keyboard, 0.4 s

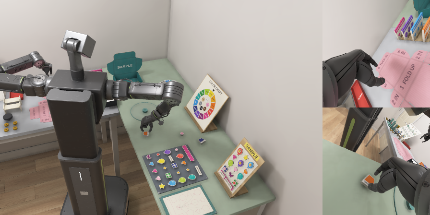R -35 1227 1264, 0 100 0, -100 0 7, 16, tips 13 19 105, 13 60 105, 5 37 62, -8 34 56, -18 33 50. L -689 1067 1592, 0 100 0, -4 0 -100, 23, tips 12 -14 105, 12 -64 106, 5 -36 62, -9 -34 55, -18 -33 50. Base. Camera 1265, 3 64 77, 100 -5 0

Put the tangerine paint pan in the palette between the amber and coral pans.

R> a1 f3 w1 z8 thumb 0 -7 0 index 0 7 0
